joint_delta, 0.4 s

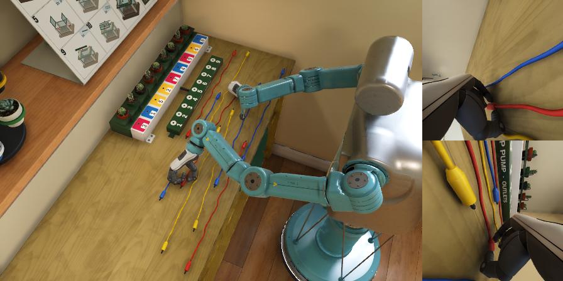R joints 62 17 -61 78 -7 -109 39, 594 -258 805, -18 -69 -70, 96 -29 4, 11, tips 17 28 107, 18 66 108, 6 43 74. L joints 73 6 -57 47 4 -104 57, 630 257 799, -35 41 -84, -76 -65 -1, 11, tips 17 -28 106, 18 -65 107, 6 -44 75. Torso joints 223. Base. Camera 268 850 2035, 23 -54 -81, -92 -40 0

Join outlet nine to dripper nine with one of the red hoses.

R490517501526516521474499t500500500i500500500m500500500 L499498499495501505498501t500500501i500499500m500500500 B500500500
